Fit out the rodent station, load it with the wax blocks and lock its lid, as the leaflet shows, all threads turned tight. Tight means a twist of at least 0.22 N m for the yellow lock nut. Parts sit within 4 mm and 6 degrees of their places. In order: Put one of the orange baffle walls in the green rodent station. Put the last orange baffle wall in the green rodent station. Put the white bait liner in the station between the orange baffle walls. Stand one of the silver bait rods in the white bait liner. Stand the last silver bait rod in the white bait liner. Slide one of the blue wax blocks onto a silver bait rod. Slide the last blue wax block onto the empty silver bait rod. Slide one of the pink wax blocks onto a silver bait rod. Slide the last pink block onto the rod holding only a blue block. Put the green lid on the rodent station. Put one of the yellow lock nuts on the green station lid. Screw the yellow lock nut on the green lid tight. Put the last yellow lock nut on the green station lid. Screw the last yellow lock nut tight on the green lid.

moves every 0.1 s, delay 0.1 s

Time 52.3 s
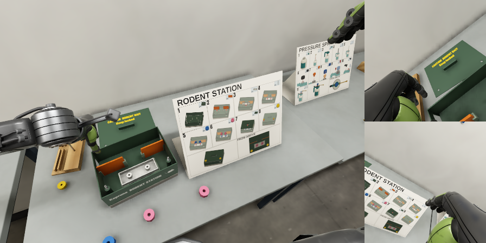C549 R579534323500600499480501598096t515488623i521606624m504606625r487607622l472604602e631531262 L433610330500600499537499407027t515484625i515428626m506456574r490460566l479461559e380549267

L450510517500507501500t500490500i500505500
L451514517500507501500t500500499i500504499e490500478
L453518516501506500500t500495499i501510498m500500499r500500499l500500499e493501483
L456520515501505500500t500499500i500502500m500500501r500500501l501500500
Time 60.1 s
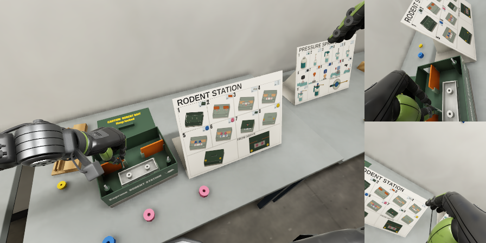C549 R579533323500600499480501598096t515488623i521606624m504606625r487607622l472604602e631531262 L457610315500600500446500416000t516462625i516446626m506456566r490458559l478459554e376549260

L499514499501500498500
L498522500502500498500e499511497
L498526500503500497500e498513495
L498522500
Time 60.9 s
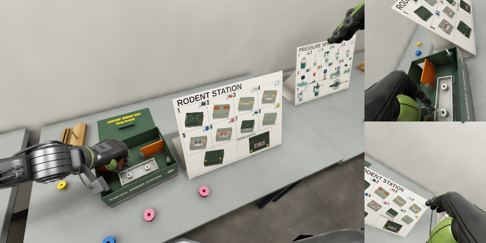C549 R579534323500600499480501598096t515488623i521606624m504606625r487607622l472604602e631531262 L456623315505600504446506416000t516462625i516446626m506456566r490458559l478459554e375556258

Lt500494498
L499501499
L499507499
L500512499
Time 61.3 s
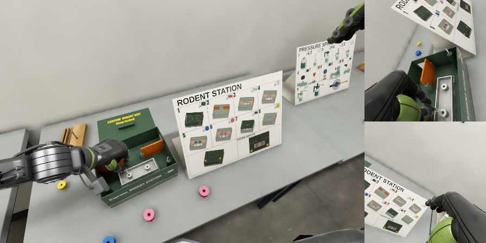C549 R579534323500600499480501598096t515488623i521606624m504606625r487607622l472604602e631531262 L456624315505600504446506416000t516462625i516446626m506456566r490458559l478459554e375557258

L500509498
hold
hold
hold
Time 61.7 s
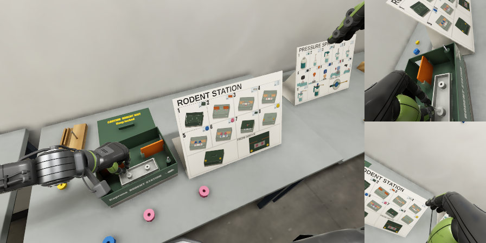C549 R579534323500600499480501598096t515488623i521606624m504606625r487607622l472604602e631531262 L456627315505600504446506416000t516462625i516446626m506456566r490458559l478459554e376559258

L500503499
L500507499
hold
L499501499
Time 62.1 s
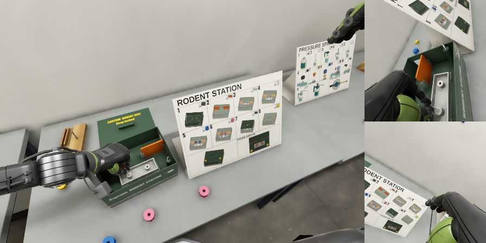C549 R579534323500600499480501598096t515488623i521606624m504606625r487607622l472604602e631531262 L456629315505600504446506416000t516462625i516446626m506456566r490458559l478459554e376560258

hold
hold
Lt500495498i500505498
Lt500498500i500502500
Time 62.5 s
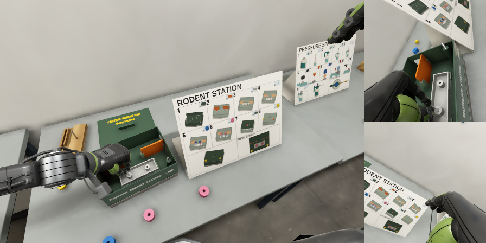C549 R579534323500600499480501598096t515488623i521606624m504606625r487607622l472604602e631531262 L456629315505600504446506416000t516462625i516446626m506456566r490458559l478459554e376560258

Lt500501500i500499500
Lt500503500i500497500
Lt500505500i500495500
Lt500511500i499488499m500500502r500501503l500501502
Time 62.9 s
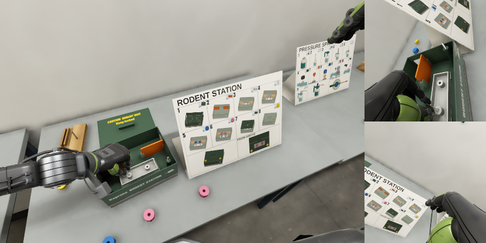C549 R579534323500600499480501598096t515488623i521606624m504606625r487607622l472604602e631531262 L456629315505600504446506416000t515465625i516444626m506456566r490458559l478459554e376560258

Lt500507500i499491499m500499504r500501505l500501504
Lt500503499i499495499
Lm500499503r500501503l501501503
Lt500499500m500500502r500500502l501500502
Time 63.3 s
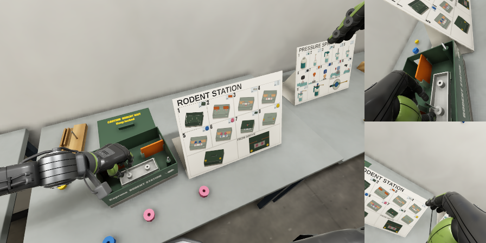C549 R579534323500600499480501598096t515488623i521606624m504606625r487607622l472604602e631531262 L456629315505600504446506416012t515472624i515434625m506455570r490459564l478460557e376560258

Lm500500502r500500502
Lm500500502r500500501l500500501
hold
hold
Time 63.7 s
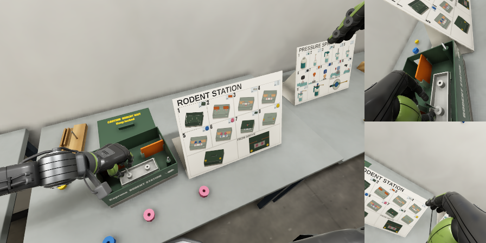C549 R579534323500600499480501598096t515488623i521606624m504606625r487607622l472604602e631531262 L456629315505600504446506416011t515471624i515434625m506456572r490459566l478461559e376560258

L500498499m500501501
L500495499
L500490499m500501501
L499480499
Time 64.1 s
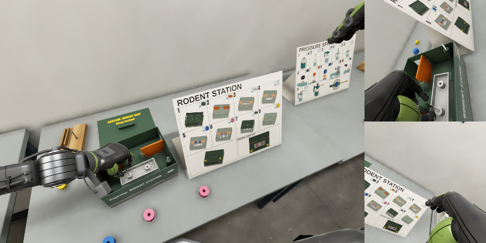C549 R579534323500600499480501598096t515488623i521606624m504606625r487607622l472604602e631531262 L457628315505600504446506416011t515471624i515435625m506456573r490460566l478461559e376560258

L497472500
L491471504500499500500
L482475510499498500500
L470480518499496500500e494481489
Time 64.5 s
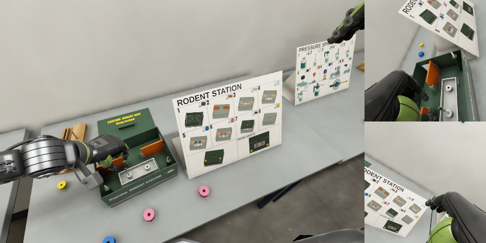C549 R579534323500600499480501598096t515488623i521606624m504606625r487607622l472604602e631531262 L454618317505600504447506415011t515471624i515435625m506457574r490460566l478461559e375554257

L460483524499493501500
L456487527499490501500
L455491528499489501500
L454498529499488501500
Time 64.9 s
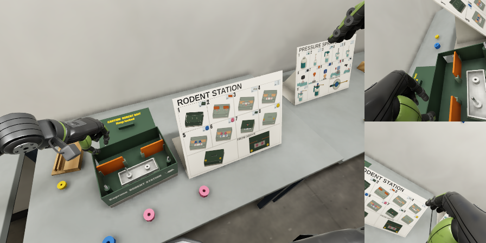C549 R579533323500600499480501598096t515488623i521606624m504606625r487607622l472604602e631531262 L438611328503600503457504410011t515471624i515435625m506457574r490460566l478461559e372548252

L454504529499488501500
L456510529499488501500
L457513528499488501500e503501509
L457514528499488501500e505501513
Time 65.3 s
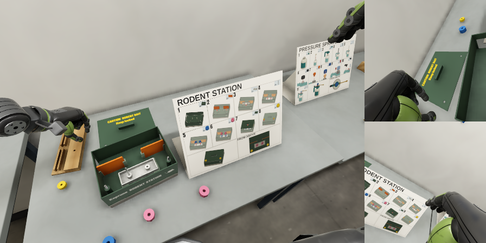C549 R579533323500600499480501598096t515488623i521606624m504606625r487607622l472604602e631531262 L418614341502600501474502404011t515471624i515435625m506457574r490460566l478461559e373548252

L458514529500488501500
L460514527500489501500
L463513525500491501500
L472512519500494501500
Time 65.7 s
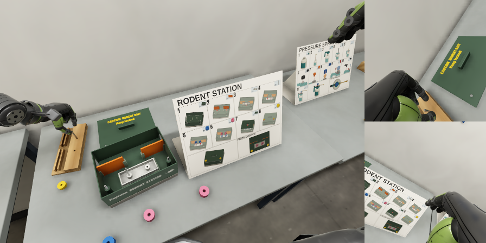C549 R579534323500600499480501598096t515488623i521606624m504606625r487607622l472604602e631531262 L400621353501600500490500400011t515471624i515435625m506457574r490460566l478461559e375550258

L481511512500497501500
L491506505
hold
hold
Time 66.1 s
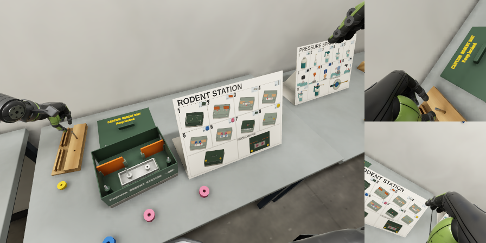C549 R579533323500600499480501598096t515488623i521606624m504606625r487607622l472604602e631531262 L393625358500600500494500400011t515471624i515435625m506457574r490460566l478461559e378552263

L500499498
hold
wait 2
L501499499
hold
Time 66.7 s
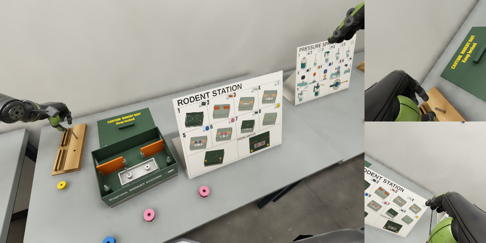C549 R579533323500600499480501598096t515488623i521606624m504606625r487607622l472604602e631531262 L393625358500600500494500400011t515471624i515435625m506457574r490460566l478461559e378552263

hold
hold
L499506500
L497514500
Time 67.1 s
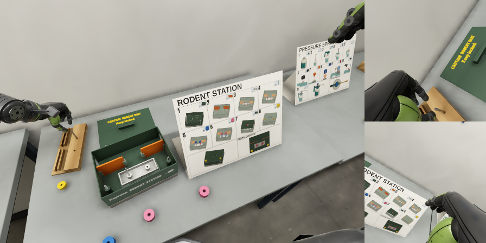C549 R579533323500600499480501598096t515488623i521606624m504606625r487607622l472604602e631531262 L394625358500600500494500400011t515471624i515435625m506457574r490460566l478461559e378552263

L497521500
L498523501
L499521500e505507507
L500515499
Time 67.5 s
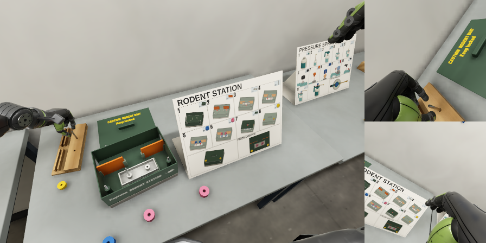C549 R579533323500600499480501598096t515488623i521606624m504606625r487607622l472604602e631531262 L393634358500600500494500400011t515471624i515435625m506457574r490460566l478461559e379556265

L500506499
hold
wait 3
L499499499t499495500i500504500
hold
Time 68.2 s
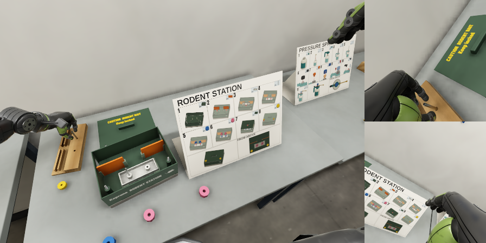C549 R579534323500600499480501598096t515488623i521606624m504606625r487607622l472604602e631531262 L393637358500600500494500400011t515471624i515435625m506457574r490460566l478461559e380558266

Lt500495500i500504500
Lt500495500i500504500
Lt500495500i500504500
Lt500495500i501504500
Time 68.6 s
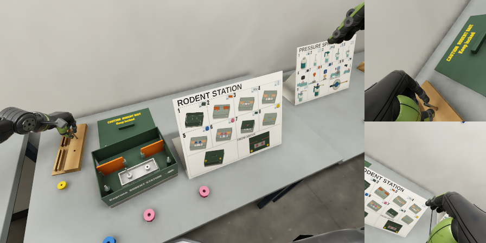C549 R579534323500600499480501598096t515488623i521606624m504606625r487607622l472604602e631531262 L393637358500600500494500400003t515465625i515439625m506457574r490460566l478461559e380558266

Lt500495500i500505500
Lt500495500i500504500
Lt500499500i500501500
Lt501495498i501505498m500500499r500500499l501500499
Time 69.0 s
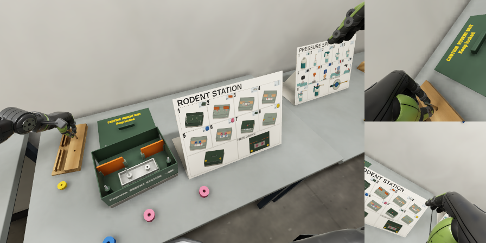C549 R579534323500600499480501598096t515488623i521606624m504606625r487607622l472604602e631531262 L393637358500600500494500400000t515461625i516443626m506457574r490460566l478461559e380558266

Lt501495498i501505498m500500497r500500497l501500497
hold
Lm500500497r500500497
Lm500500497r500499498l500499498
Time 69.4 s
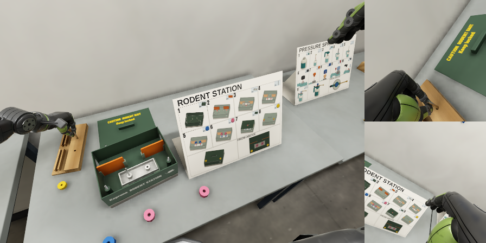C549 R579534323500600499480501598096t515488623i521606624m504606625r487607622l472604602e631531262 L392637358500600500494500400000t515457624i517447624m506457571r490460563l479461557e380558266

L500498499r500499498
L500496499
L500490499
L500482499
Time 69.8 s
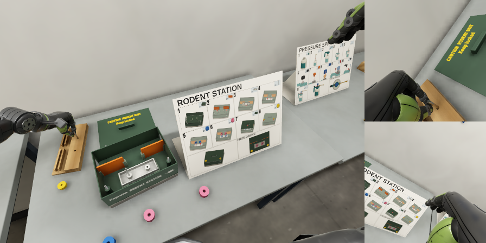C549 R579534323500600499480501598096t515488623i521606624m504606625r487607622l472604602e631531262 L392637358500600500494500400000t515458624i517446625m506457569r490459561l479460555e380557265

L500482499
hold
L500498499t500496499i500504499m500500499r500500499
Lt500495499l500500499
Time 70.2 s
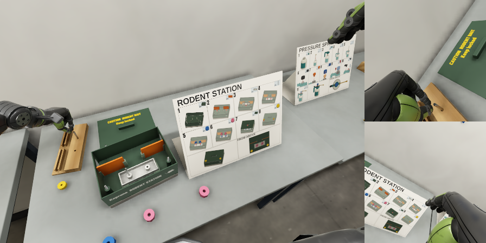C549 R579534323500600499480501598096t515488623i521606624m504606625r487607622l472604602e631531262 L393631358500600500494500400000t515458624i517446625m506457569r490459561l479460555e379555264

L500499499t500496499i500503499
Lt500498499i500502499
L500498499t501505500i500497500m500500502r500500502l501500502
L500495499t501511500i499491500m500499504r500501505l501501504
